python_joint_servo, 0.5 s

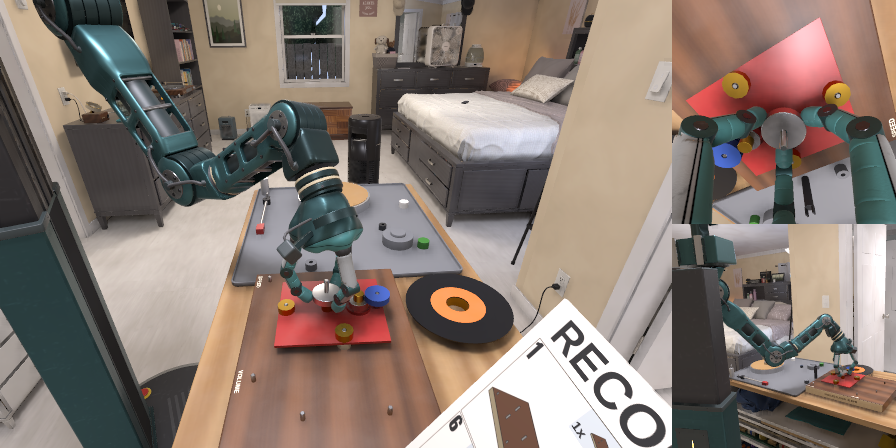R joints 60 32 91 -17 -86 -160, 305 -461 86, -2 -2 -100, -8 100 -1, 39, tips 0 -28 152, 24 14 152, -24 14 152. Torso joints 751. Base. Camera 115 -830 423, 43 77 -47, 87 -49 -1
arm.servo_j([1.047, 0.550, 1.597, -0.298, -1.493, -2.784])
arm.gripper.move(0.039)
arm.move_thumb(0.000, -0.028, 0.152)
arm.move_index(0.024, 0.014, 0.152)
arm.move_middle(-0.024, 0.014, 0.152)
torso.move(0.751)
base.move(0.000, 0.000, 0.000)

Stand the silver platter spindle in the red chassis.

arm.servo_j([1.035, 0.606, 1.677, -0.302, -1.622, -2.819])
arm.gripper.move(0.048)
arm.move_thumb(0.000, -0.033, 0.152)
arm.move_index(0.028, 0.017, 0.152)
arm.move_middle(-0.028, 0.016, 0.152)
